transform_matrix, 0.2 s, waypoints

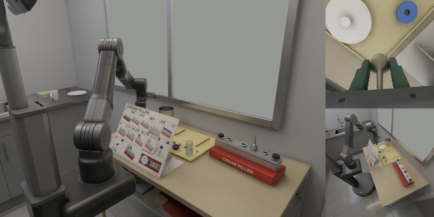R 548 295 144, 1 0 -100, -67 -74 -1, 32. Base. Camera -298 -807 665, 65 70 -32, 73 -69 -2
matrix: 0.744 -0.668 0.008 0.548 -0.668 -0.744 0.000 0.295 0.006 -0.005 -1.000 0.144; gripper: 0.032
base: 0.000 0.000 0.000

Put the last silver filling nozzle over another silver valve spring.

matrix: 0.849 -0.529 -0.002 0.558 -0.529 -0.849 0.000 0.246 -0.001 0.001 -1.000 0.165; gripper: 0.022
